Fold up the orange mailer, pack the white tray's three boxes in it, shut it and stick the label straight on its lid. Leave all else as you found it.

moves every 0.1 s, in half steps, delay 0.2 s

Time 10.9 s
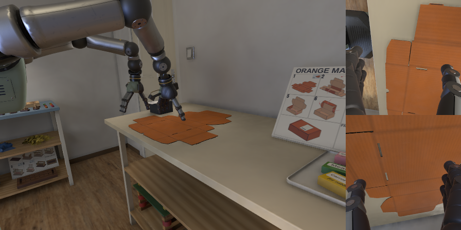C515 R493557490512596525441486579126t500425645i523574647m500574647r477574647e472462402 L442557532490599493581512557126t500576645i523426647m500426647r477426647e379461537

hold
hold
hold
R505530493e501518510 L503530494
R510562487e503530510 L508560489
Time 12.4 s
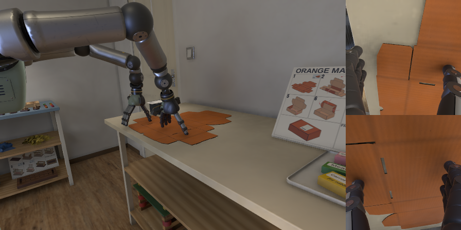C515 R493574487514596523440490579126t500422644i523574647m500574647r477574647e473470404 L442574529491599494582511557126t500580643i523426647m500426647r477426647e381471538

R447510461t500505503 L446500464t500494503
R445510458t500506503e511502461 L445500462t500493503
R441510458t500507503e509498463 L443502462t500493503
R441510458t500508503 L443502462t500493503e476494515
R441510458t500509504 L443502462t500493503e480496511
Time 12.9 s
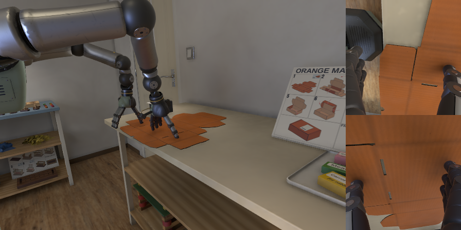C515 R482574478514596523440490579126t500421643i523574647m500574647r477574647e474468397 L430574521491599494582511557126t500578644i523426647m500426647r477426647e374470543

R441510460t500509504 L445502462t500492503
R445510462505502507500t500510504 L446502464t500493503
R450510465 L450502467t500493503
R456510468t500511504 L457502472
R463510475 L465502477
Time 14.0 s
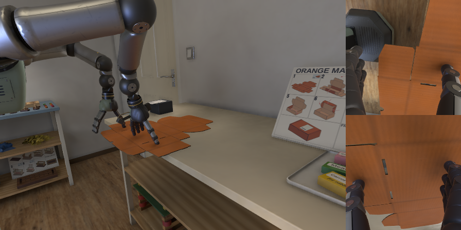C515 R463574465515596523440490579126t500423644i523574647m500574647r477574647e476467389 L411574508492599494581510557126t500576645i523426647m500426647r477426647e363470549

R536440489529498524500t500510501i500492500m500492500r500492500e509498374 L541472477500502500500
R564432490535498525500t500510500i500490500m500490500r500490500e502502367 L560476462503502496500t500498500
R575446494533496523500t500509499i500489500m500489500r500489500e495512388 L565492452505500493500t500503499
R585466499531496522500t500507499i500489500m500489500r500489500e494528423 L565502454507500491500t500505498
R590478504531496522500t500506499i500489499m500489499r500489499e495530445 L560504460508500489500
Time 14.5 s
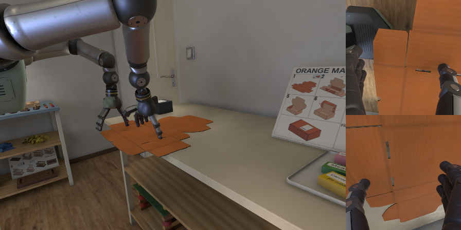C515 R470564464502592538441470575115t500433646i523566647m500566647r477566647e477466369 L419570504493600495582509556126t500571647i523426647m500426647r477426647e370468545

R594484505532496520500t500506500i500489500m500489500r500489500 L543506465508500485500
R592486504530496520500t500506500i500489500m500489500r500489500 L524510471510500483500
R590482504532496520500t500507500i500495500m500495500r500495500 L514512474515500478500
R588488506532496520500t500508500i500495500m500495500r500495500 L507518475518500472500
R581502515530496520500t500509500i500496500m500496500r500496500 L505518476518500472500
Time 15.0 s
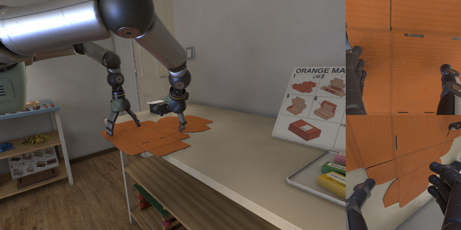C515 R495557465482576563448438559090t500442645i523549647m500549647r477549647e476474355 L434572493504600503582495557126t500575645i523426647m500426647r477426647e382469536

R569518524530496520500t500504500i500499500m500499500r500499500 L503516480515500476500
R554534532528496518500t500506500i500495500m500495500r500495500 L501510490508500485500
R544542534526496518500t500499500i500499500m500499500r500499500
R525532526518498513500t500503500i500499500m500499500r500499500
R507514511509500505500i500499500m500499500r500499500
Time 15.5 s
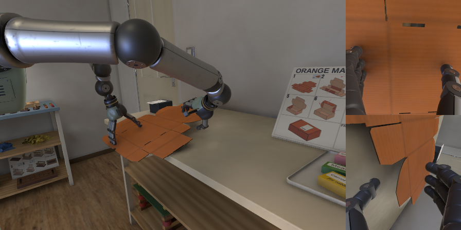C515 R517560471465548581461414534075t500451645i523543647m500543647r477543647e477495373 L436576488525595517579470554126t500575645i523425646m500426646r477426647e388471532

R500498500t500514499i500493500m500493500r500493500
Rt500501500i500501500m500501500r500501500
Rt500501500i500502500m500502500r500502500 Li500501501
R492498511i500503500m500503500r500503500
R477498537500498500500
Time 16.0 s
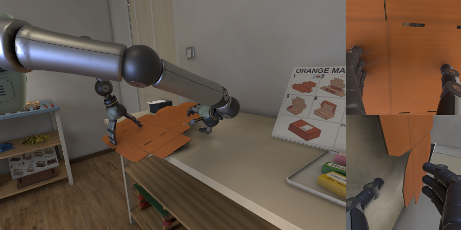C515 R519563474462541583465411528064t500458645i523540647m500540647r477540647e476499377 L436576488525595517579470554126t500575645i523426646m500426646r477426647e388471532

R461496561500496500500 L498500500500500502500i500502500
R456496571500496498500 L500500500492500511500e500498500
R461496561500496498500 L502498498485498520500
R475498535 L506496497483498524500
L506498497483498524500
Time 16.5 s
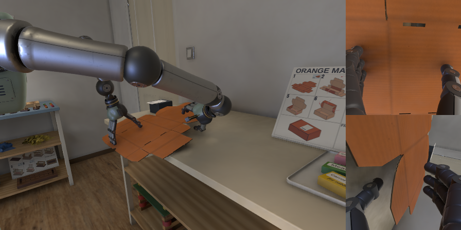C515 R513563485460541582464411527070t500456645i523543647m500543647r477543647e476500383 L436577488521597515580474555126t500575645i523427647m500426647r477426647e388471531

L504498499483498524500i500499500
Rt500500499 L506498497483498524500
Rt500501499 L508500499483498524500
R498490500501498496500 L508504499483500522500
R498470502504488486500 L502506500490500515500
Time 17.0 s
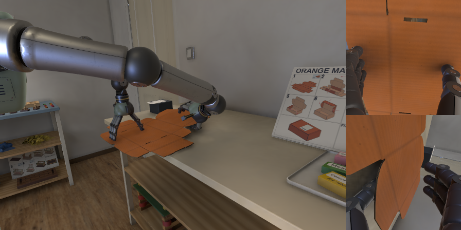C515 R510563489460541582463411526071t500454645i523543647m500543647r477543647e475500385 L438575487497600498581504559126t500577644i523426647m500426647r477426647e389473530

R496452501505480476500t500503500 L498510500t500498501
R492442499508478473500t500504500 Lt500496502
R489440494508478471500
R484440488508476473500t500505500 Lt500494503
R478440485508474473500 Lt500493503
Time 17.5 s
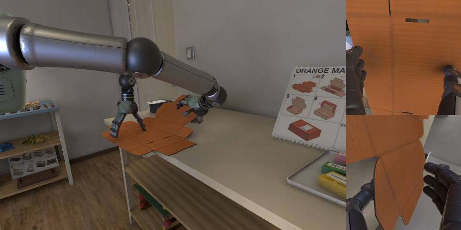C515 R510555489456543579448416517072t500453645i523543647m500543647r477543647e477493385 L439575487491599494580511560126t500580643i523426647m500426647r477426647e390473529

R474442482510476473500t500506500 Lt500492503
R469442478510476473500 Lt500491504
R465446473509476475500e500438472 L494510497t500491504
R462448471509478475500t500505501e496436469 Lt500490504
R456454466509480475500e493446459 Lt500490504
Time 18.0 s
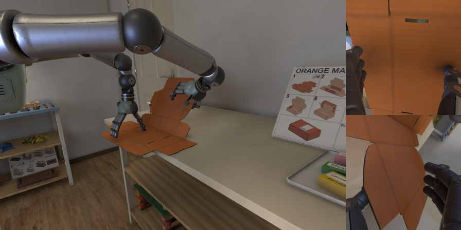C515 R503539483451549572425434494070t500455645i523543647m500543647r477543647e478475376 L440574487491599494579511560126t500579643i523426647m500426647r477426647e390473529

R451462461509482475500 Lt500490504
R445476456509484477500t500504500 Lt500490504
R456486466508488483500e492488453 Lt500489504
R498498500500498500500t500503500e504520499
R536510531492510517500t500502500 Lt500489504
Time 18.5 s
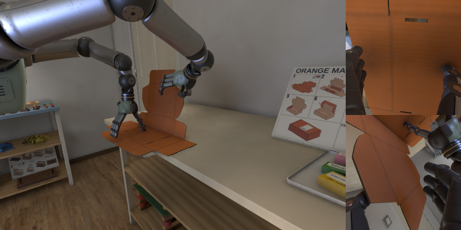C515 R492530474450553569416452476068t500457646i523543647m500543647r477543647e476463364 L440574487492599494580510560126t500578644i523426647m500426647r477426647e390473529

R546524545489514525500t500501499 Lt500489504
R543536542489516525500t500500499
R538542535489518525500
R534546529491522525500t500499500 Lt500491504
R529550526491524525500t500499500
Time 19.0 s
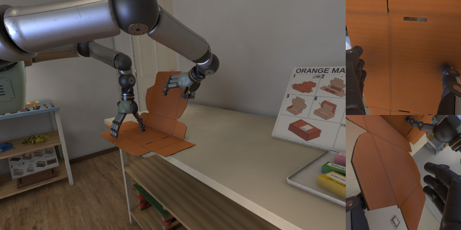C515 R499534480449551569421441485067t500458645i523543647m500543647r477543647e478472373 L440574487492599494580510559126t500575645i523426647m500426647r477426647e390473529

R525552524491524525500t500499500
R521552521491524525500t500499500
R516546514491522521500t500499500
R507524507494512511500t500499500 Lt500492503
Rt500499500
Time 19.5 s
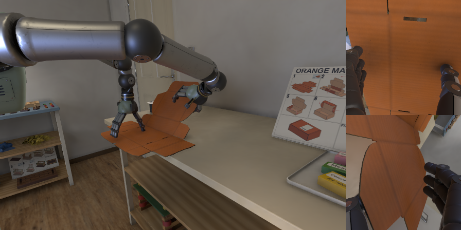C515 R507547487452546575436423506068t500457645i523543647m500543647r477543647e478486383 L440574487492600494580510559126t500575646i523426647m500426647r477426647e390473529

Rt500499500
R496498501t500499500
Rt500499500 L491506505495500505500t500495501i500502500m500503500r500503500
L485484520500498500500t500495500i500505500m500505500r500505500
L476468541504496497500t500496499m500505500r500505500
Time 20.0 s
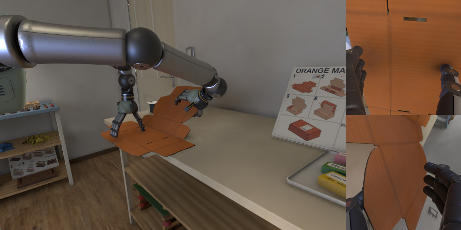C515 R509551488454545576441420511070t500455645i523543647m500543647r477543647e477489384 L440574487492599494580510559126t500575646i523426647m500426647r477426647e390473529

L467472566503498496500t500499499i500502500m500501500r500501500e454472540
L458490585t500493502i500504501m500504501r500504501
L457502591t500501500i500501500m500501500r500501500
L457504591t500495502i500503501m500503501r500503501
Rt500500501 L457502591t500504498i500498499m500499499r500499499
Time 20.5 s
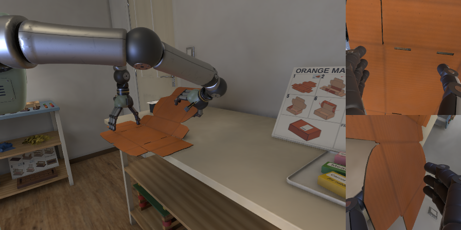C515 R509550488454545576440420511070t500455645i523543647m500543647r477543647e477489384 L432570503495600495579507561119t500568646i523432647m500432647r477432647e379468539

L458504589502500500500t500499500i500501500m500501500r500501500
Rt500501501 L462510586504500497500t500491502i500504501m500505501r500505501
Rt500501500 L469520577t500501499i500500499m500499500r500499500
L481534548503500496500e480514511
R498492498503498496500 L493542523504498497500i500497499m500497499r500497499
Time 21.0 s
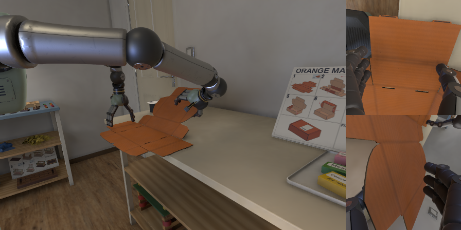C515 R509551488454545576440420511070t500455645i523543647m500543647r477543647e477489384 L422572527496600496579505561113t500565647i523435648m500435647r477435648e363468550

R497472496506486487500 L497528506
R493454493507476479500 Lt500502499
R483448490507474477500 L496522501497500504500t500502499
R472450482509476475500
R467450473511478475500 Lt500503500
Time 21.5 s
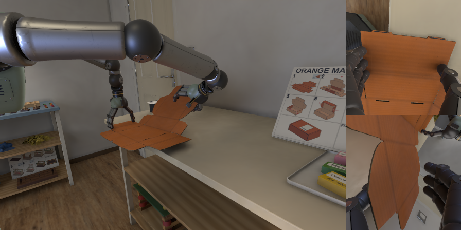C515 R507544487450547573431427500070t500455645i523543647m500543647r477543647e477485385 L421576532499600499579501561119t500568645i523432647m500432647r477432646e359470551

R466452469509480477500t500501499
R462456467509482477500 L494520501t500504500
R454464466509484477500
R451476461511484477500t500502500
R447486457511484477500
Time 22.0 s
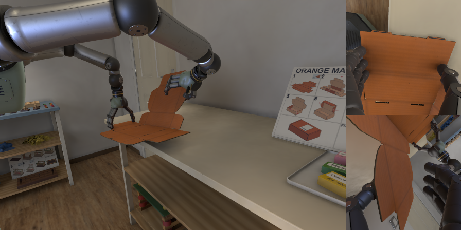C515 R496531477448552568418448478071t500454645i523543647m500543647r477543647e477468370 L421576532500600499579501561120t500570645i523432646m500432646r477431646e358470552

R448494455509484477500 Lr500502501
R447498457509484477500e487486446
R445504456509482479500t500503500e489502446
R448510455509482479500e489512448 Lm500501500
R450516455509484479500e487514450
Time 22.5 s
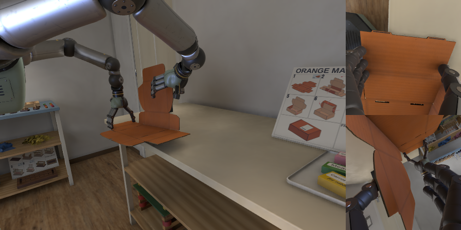C515 R483530466450556566413467462071t500454645i523543647m500543647r477543647e474463356 L421576532500600499580501561121t500571645i523432646m500432646r477431646e359470552

R455516462507486481500t500504500e487514460 Lr500502501
R474508480504490488500 Lt500501500m500501501
R490502497 Lr500502501
Lt500500499
Lt500499500
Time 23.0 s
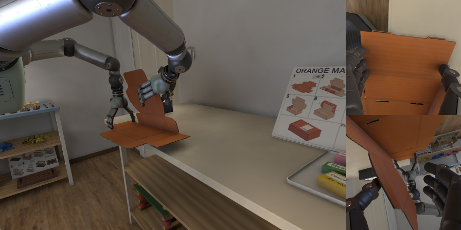C515 R473533457451559564415484450070t500455645i523543647m500543647r477543647e471466344 L421576532499600499580501560122t500571645i523432647m500432646r477432646e359470552

R494502499t500503500 Lr500503501
R478512483503494490500
R462526467509486481500
R455534462509482479500e487522462
R457538462509482479500 Lt500499501m500502500
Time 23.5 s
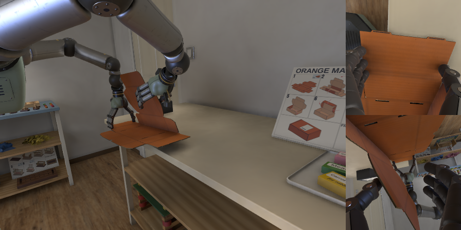C515 R469536453452560564417491445069t500456645i523543647m500543647r477543647e470466340 L421576532499600499580501560122t500571644i523432646m500431647r477431646e359470552

R458544464509482479500e488524468
R462546467507482479500e489526474 Lm500502500r500504501
R466550467504486484500e491522479 Lt500498501
R470548472503490490500t500501500 Lr500504502
R482528485503494494500
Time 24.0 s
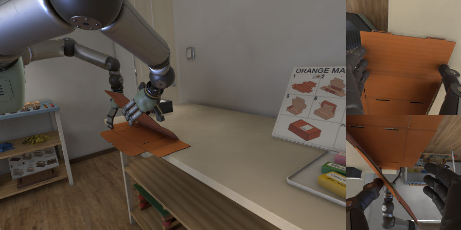C515 R459548443454564561427511433068t500457645i523543647m500543647r477543647e466473331 L421576532499600499580501560121t500571644i523432647m500432646r477432646e359470552

R492510497 Lt500497502
Rt500501500 Lm500502501
R499496504498502502500
R514472518495506505500t500501500 Lt500497501r500505501
R530448532494510511500
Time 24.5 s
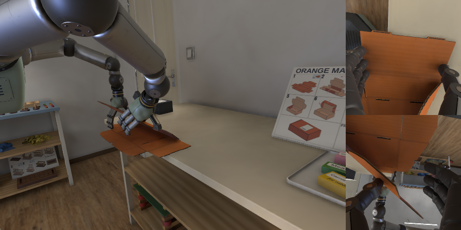C515 R456552441454564561429514431069t500456645i523543647m500543647r477543647e465475329 L421576532500600499580501560121t500570645i523432647m500432646r477431647e359470552

R541440542491516519500 Li500501501
R544442548491520525500t500500501
R546450551488520527500t500499500 Lt500496501
R547454553488522527500
R551462553489522525500e519488551
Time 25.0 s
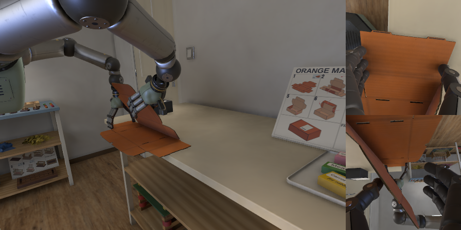C515 R466538450452561563419497441069t500456645i523543647m500543647r477543647e468471335 L421576532500600499580501560121t500571645i523432647m500432647r477431646e359470552

R555470554489520525500 Li500501500
R557478556488520527500 Lr500506501
R557484558488520527500 Lr500506502
R559492556488520527500 Lt500495501
R561498557488520527500 Lr500507502
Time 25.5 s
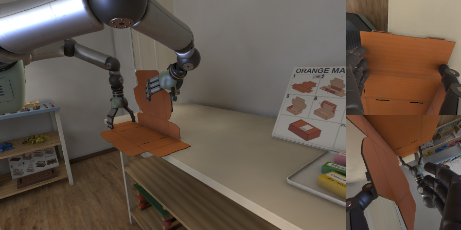C515 R483530466449556565414467461070t500455645i523543647m500543647r477543647e475470354 L421576532499600499580501560121t500571645i523432647m500432647r477431646e359470551

R559508556488520527500
R557518554488520527500 Lt500495502
R552534547486520526500
R543542540489518525500
R525530526494512515500 Lt500494502
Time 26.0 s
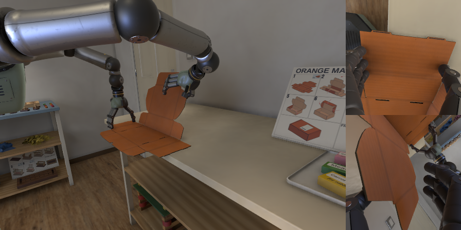C515 R498532479447551568420444480070t500455645i523543647m500543647r477543647e478474371 L421576532499600499580501560121t500571644i523432647m500432647r477431646e359470551

R507510509 Lr500508502
Lt500494502i500502500
hold
Lt500494503
Lt500493503
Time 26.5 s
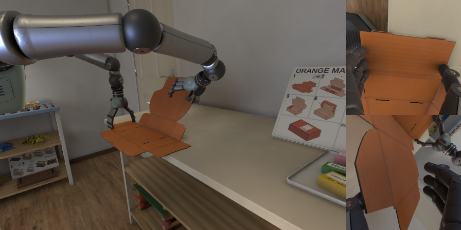C515 R503537483447549570424436488070t500455645i523543647m500543647r477543647e478480382 L421576532499600499580501560121t500571644i523432646m500432647r477431646e359470552

R500502502 Li500501501r500508503
R502502502
R500502502498500500500
Lt500493502r500509502
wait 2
R525498465t500504500i500497500m500497500r500497500 Lt500497502i500497501m500497500r500504503
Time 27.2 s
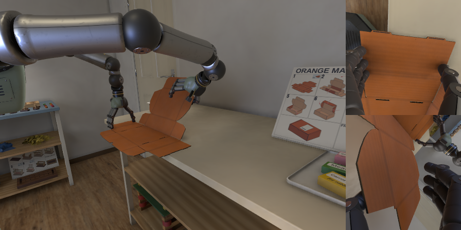C515 R503537483448550569424436489070t500455645i523543647m500543647r477543647e478480382 L421576532500600499580501560121t500570645i523432647m500432647r477431647e359470552

R550498428t500503500i500499500m500499500r500499500 Lt500500502i500496501m500494500
R552498414499500496500t500513499i500494500m500494500r500494500 Lt500501502i500494500r500502503
R533500418497496492500t500502500i500498500m500498500r500498500 L492520499499496504500t500503501i500494499m500495500r500500502
R498500427492492483500t500505500i500497500m500497500r500497500 L494508501499484504500t500504499i500493498m500498500r500499501
R466502435490488472500t500498500 L494494503497472504500t500505498m500500501r500498500
